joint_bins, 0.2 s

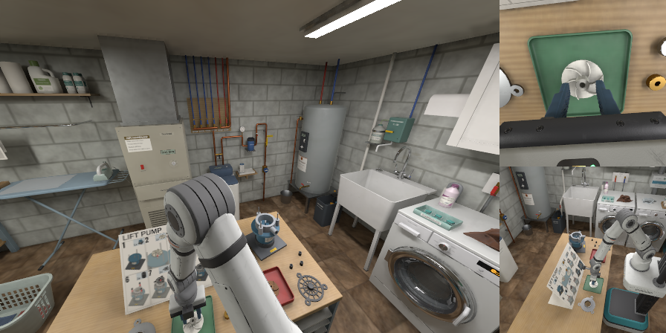R joints -32 31 129 0 20 31, 402 210 45, 0 0 -100, 0 -100 0, 38. Torso joints 592. Base. Camera 12 121 780, 87 -29 -39, -32 -95 0

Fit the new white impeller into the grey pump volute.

128 135 128 128 121 128 88 128 128 128 128
